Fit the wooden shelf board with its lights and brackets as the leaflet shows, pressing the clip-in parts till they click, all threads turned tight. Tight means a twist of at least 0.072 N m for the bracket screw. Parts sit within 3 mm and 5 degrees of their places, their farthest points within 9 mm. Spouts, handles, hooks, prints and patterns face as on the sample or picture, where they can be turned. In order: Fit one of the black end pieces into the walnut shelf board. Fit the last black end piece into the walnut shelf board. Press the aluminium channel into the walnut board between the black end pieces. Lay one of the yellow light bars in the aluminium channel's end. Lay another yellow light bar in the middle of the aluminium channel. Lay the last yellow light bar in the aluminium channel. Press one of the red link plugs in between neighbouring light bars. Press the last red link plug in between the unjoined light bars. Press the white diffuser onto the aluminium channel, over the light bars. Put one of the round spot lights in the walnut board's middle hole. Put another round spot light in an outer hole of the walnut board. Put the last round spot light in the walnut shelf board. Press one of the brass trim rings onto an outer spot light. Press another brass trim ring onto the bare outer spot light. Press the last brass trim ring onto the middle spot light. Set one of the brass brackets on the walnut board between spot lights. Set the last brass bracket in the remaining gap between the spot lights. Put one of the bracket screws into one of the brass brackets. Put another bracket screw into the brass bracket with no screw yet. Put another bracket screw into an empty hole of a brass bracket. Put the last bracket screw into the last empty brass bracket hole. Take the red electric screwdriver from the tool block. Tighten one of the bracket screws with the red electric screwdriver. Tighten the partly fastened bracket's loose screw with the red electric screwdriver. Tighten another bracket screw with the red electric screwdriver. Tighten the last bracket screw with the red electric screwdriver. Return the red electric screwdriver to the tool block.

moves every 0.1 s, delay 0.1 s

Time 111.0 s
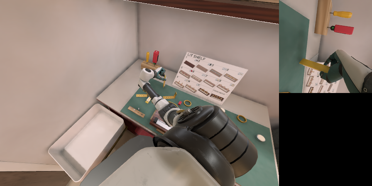C552 R552645403586551495505500600011t516528624i515564625m506544567r490541560l479541555e539620307 E462552

R500498499500499499500
hold
hold
hold
hold
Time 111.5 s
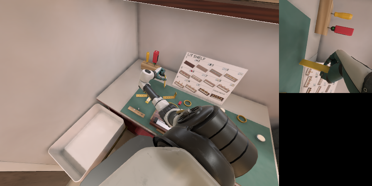C552 R552645403587550497504500600011t516528624i515564625m506544567r490541560l479541555e540620307 E462552

R500498498
hold
R501498498
hold
hold
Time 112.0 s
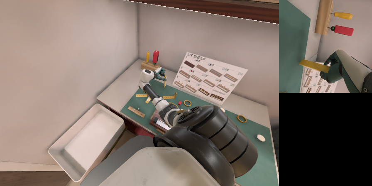C552 R552645403586550497504500600011t516528624i515564625m506544567r490541560l479541555e540620307 E462552

hold
hold
hold
hold
R499500499
